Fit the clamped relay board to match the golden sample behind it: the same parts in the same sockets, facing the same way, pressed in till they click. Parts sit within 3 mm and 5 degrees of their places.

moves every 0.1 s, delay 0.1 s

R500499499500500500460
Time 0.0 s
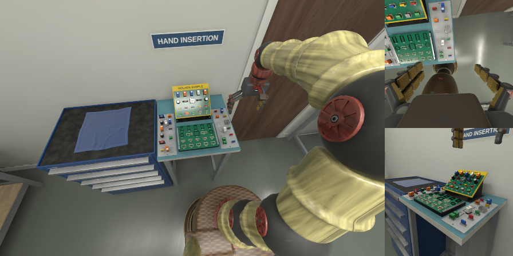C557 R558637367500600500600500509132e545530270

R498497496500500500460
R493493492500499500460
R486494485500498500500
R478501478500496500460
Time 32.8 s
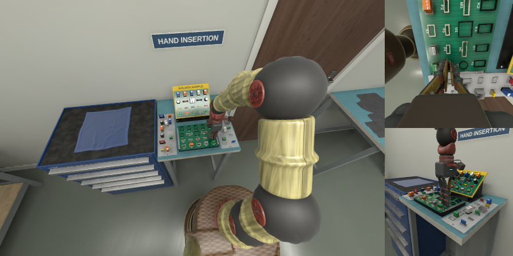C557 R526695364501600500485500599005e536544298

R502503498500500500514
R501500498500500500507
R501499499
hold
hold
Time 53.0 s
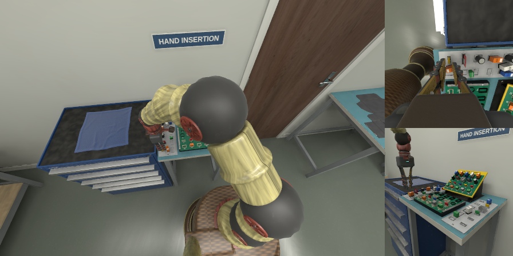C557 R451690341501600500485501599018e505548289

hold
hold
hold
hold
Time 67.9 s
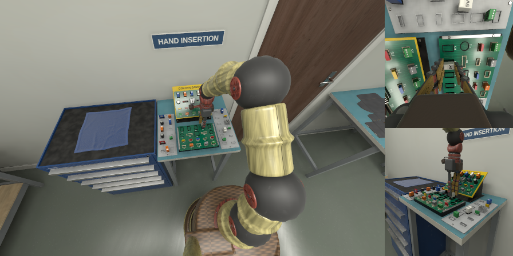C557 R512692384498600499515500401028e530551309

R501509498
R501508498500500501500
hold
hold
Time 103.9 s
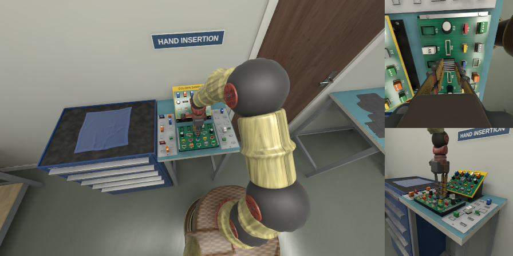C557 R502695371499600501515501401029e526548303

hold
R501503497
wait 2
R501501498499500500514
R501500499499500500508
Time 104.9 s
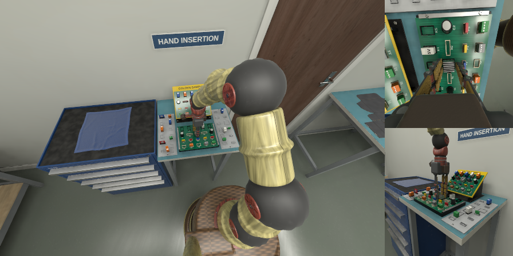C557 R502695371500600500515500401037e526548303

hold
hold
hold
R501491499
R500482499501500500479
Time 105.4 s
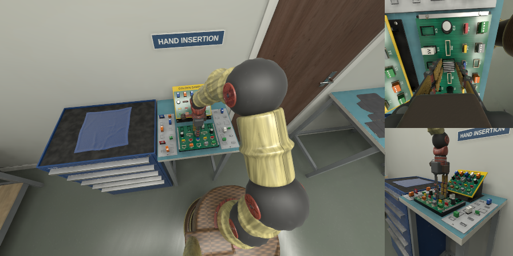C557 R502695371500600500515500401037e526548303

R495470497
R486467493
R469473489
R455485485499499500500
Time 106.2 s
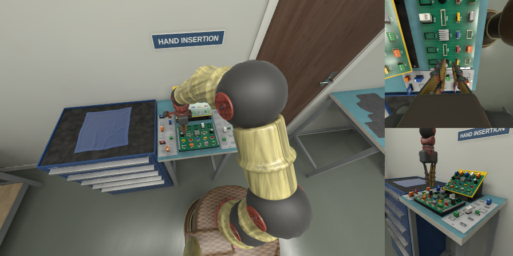C557 R477682363501600500516500401016e517544293

R446499482
R448503482
R455509485
R466515488
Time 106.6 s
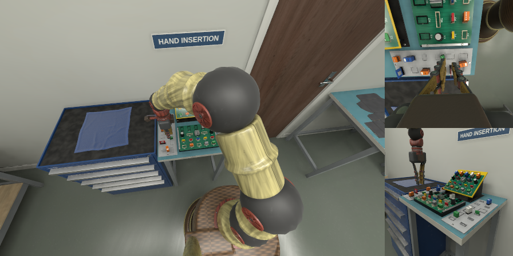C557 R456683356501600500516500401016e507547293

R483517494
R495514498
R502507499
hold
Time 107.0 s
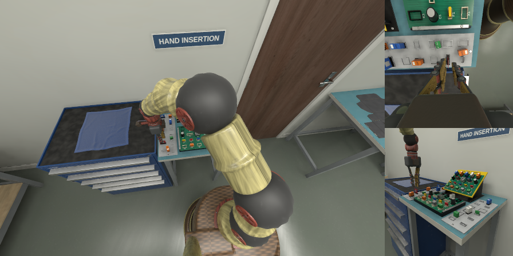C557 R449689353500600500516500401016e504550295

hold
hold
hold
hold
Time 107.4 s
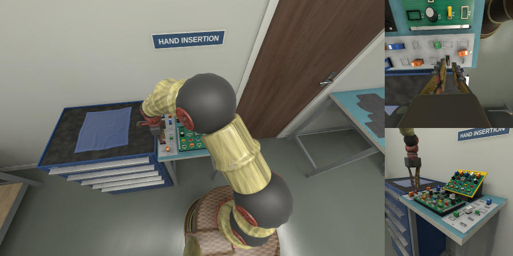C557 R449689353500600500516500401016e503550295

hold
R501498499
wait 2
R501504500
R501509500
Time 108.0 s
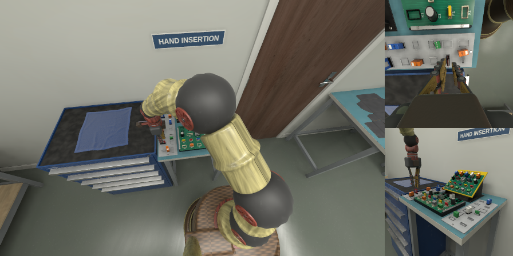C557 R449690354500600500516500401016e503551296

R501513500
R501513500500501500484
R501510499
R502506499
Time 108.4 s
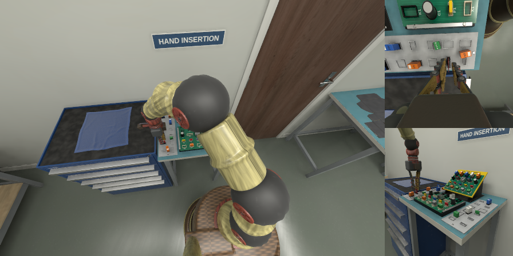C557 R449696354500600500515500401016e501553298

hold
hold
hold
hold
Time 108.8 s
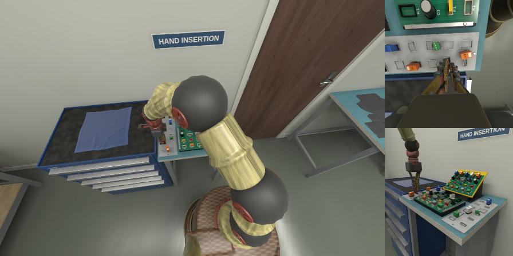C557 R449696354500600500515500401003e501554298

hold
hold
R501490499
R502480499
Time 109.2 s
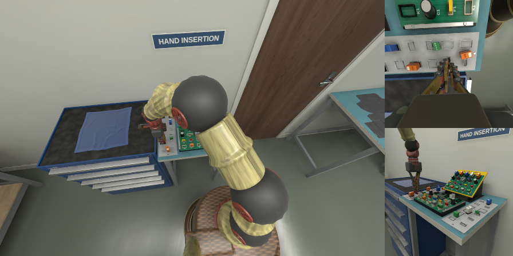C557 R449696354500600500515500401003e501553298

R507467501
R517461503
R531462509
R545471515
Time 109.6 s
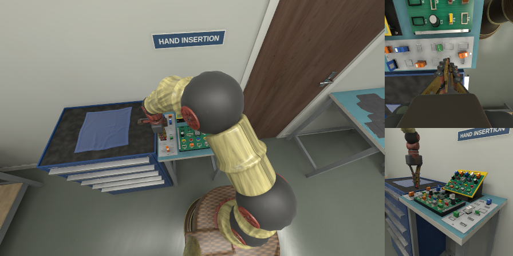C557 R455682356500600500515501401003e509547293

R555483518
R558493519500499499500
R558502519
R556508518
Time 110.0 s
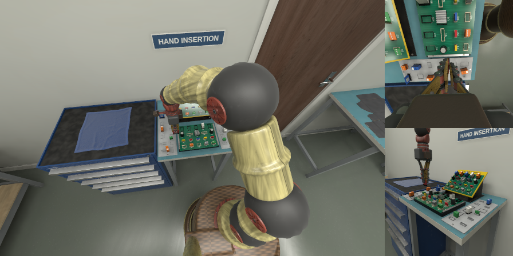C557 R476679364499600500516500401003e519543293

R547516514
R535523510
R519523505
R508517502
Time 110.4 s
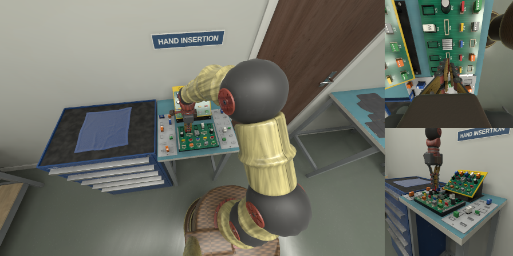C557 R490687369500600499516499401003e522546298

hold
R501502498
hold
hold
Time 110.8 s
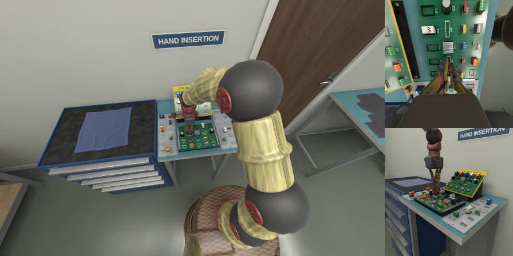C557 R491689369500600500516500401003e522547299

hold
hold
hold
R501498499
hold
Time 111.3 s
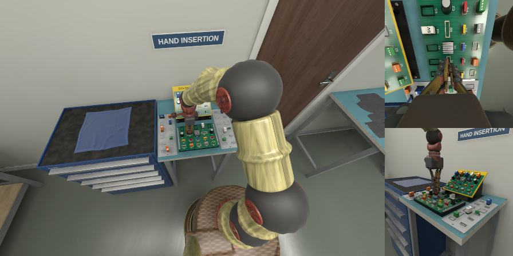C557 R490689369500600500516500401003e522547299

hold
R501500499500500501500
R501503498500501501500
R502506498
R502507498
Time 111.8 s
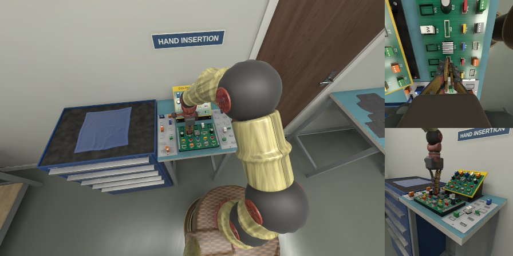C557 R490691369499600500515500401003e522547300

R502507499
R501507498
Re495503510
hold
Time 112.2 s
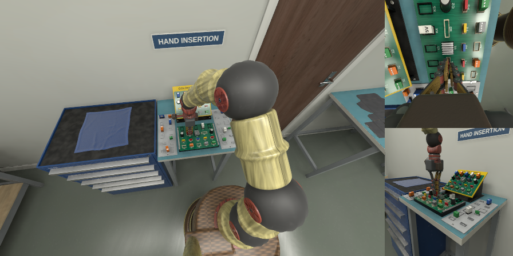C557 R490692369500600500515500401003e521548302

hold
hold
R501501498500500500514
R501499499500500500507
hold
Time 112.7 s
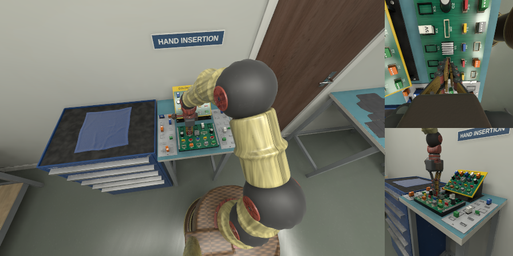C557 R490692369500600500515500401003e521548302

hold
hold
hold
hold
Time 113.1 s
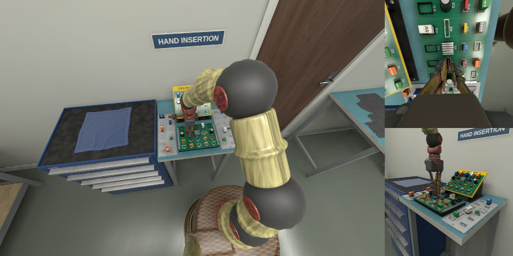C557 R491693369500600500515500401013e521548301

hold
hold
R501491499
R501482500
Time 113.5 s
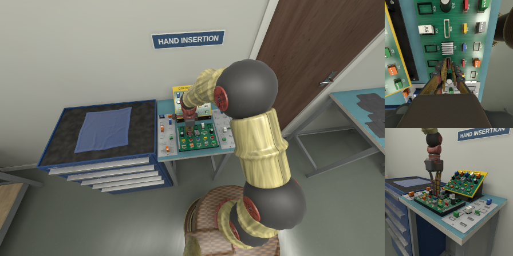C557 R491692368500600500515500401013e522547301

R499469501
R495463504
R481468514
R466481525499500500500
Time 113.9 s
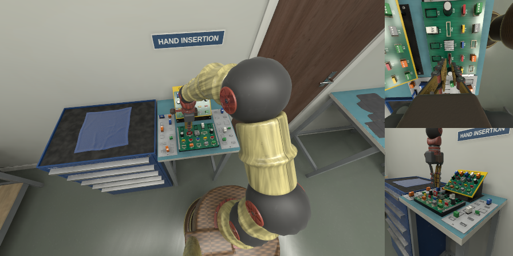C557 R487679372500600501515501401013e522544297

R456493532
R454498535
R456499532
R458497531
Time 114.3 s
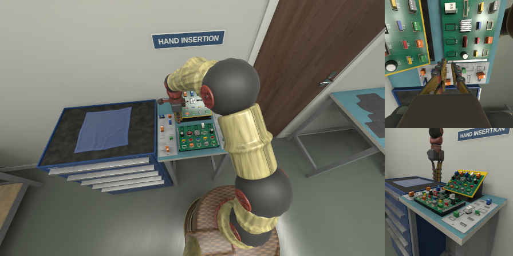C557 R469678384501600499515499401013e513551307

R458497530
R457498532
R456503532
R458508531
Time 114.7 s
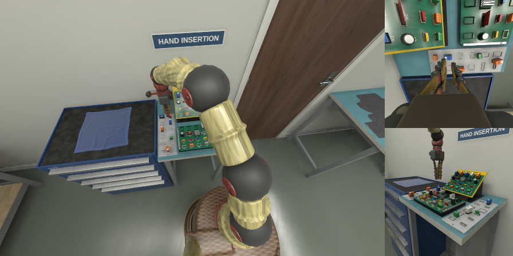C557 R451678397501600499515499401013e502562317

R467517524
R479524515
R492522506
R498515501
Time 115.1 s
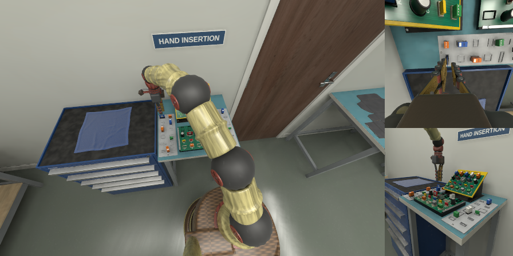C557 R442687404501600499515499401013e496574324

hold
R502501498
hold
R501499499
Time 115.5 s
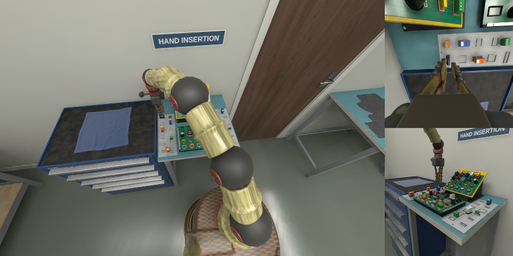C557 R441689404500600499515499401013e495574325

hold
hold
hold
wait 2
R501503499
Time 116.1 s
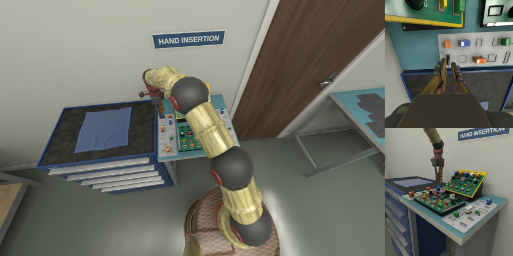C557 R441689404500600500515500401013e495574325

R501509500
R502514499
R501514499500499500487
R501511499
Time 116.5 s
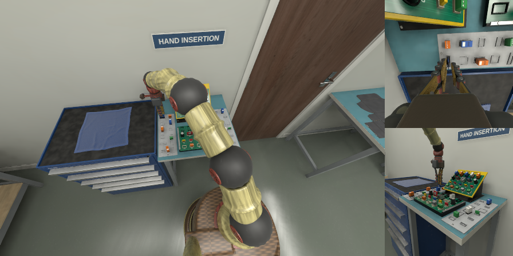C557 R441694404500600499515499401013e494577326

R501506499
hold
hold
hold
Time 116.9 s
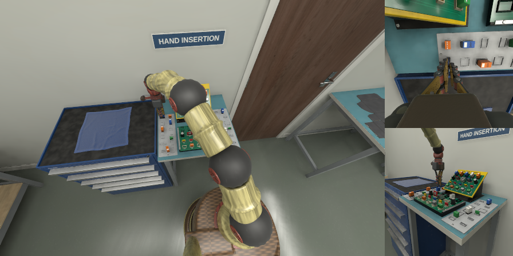C557 R441696404500600499516499401003e494578326

hold
hold
hold
R501490499
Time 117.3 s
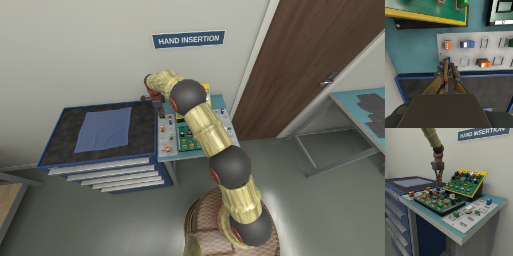C557 R441696404500600499516499401003e494578326

R503481498
R508469495
R517464491
R532467485
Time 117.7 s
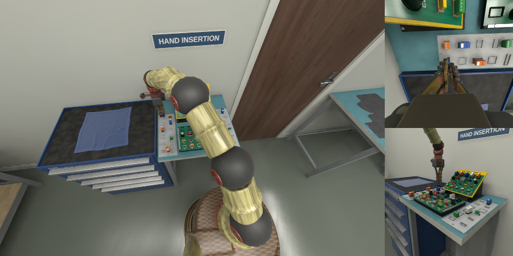C557 R444687403500600500516500401003e498571323

R545478479500500500500
R553490475
R554496475
R554499475
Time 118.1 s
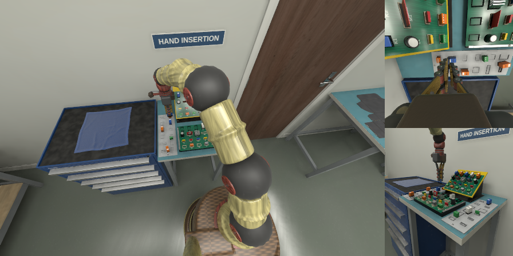C557 R463681395499600500516501401003e508558315

R554499475
R554498474500501499500
R554499473
R554499474
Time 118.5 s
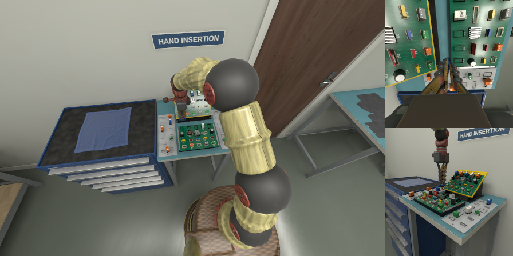C557 R484682385499600501515501401003e520550306

R554499475
R554500475
R553502475
R545508479
